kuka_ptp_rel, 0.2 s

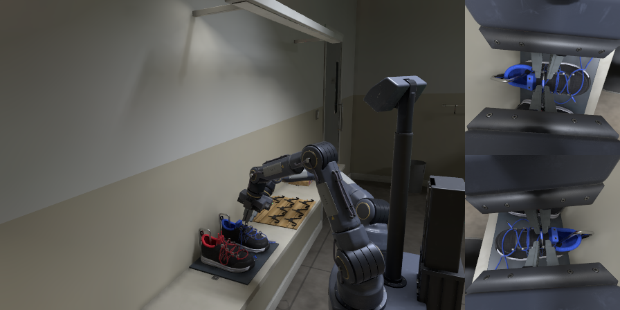R joints 37 62 79 93 -57 51 -52, 550 -32 127, 25 68 -69, 94 0 34, 12. L joints -49 40 -29 85 -8 48 -62, 545 7 140, 34 -4 -94, -94 0 -34, 4. Torso joints 470. Base. Camera -37 1133 719, 48 -85 -23, -87 -48 -4

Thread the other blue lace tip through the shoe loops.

R: PTP_REL {A1 0.07, A2 -0.01, A3 0.03, A4 0.01, A5 0.03, A6 0.03, A7 -0.06}
L: GRIP(0.5)
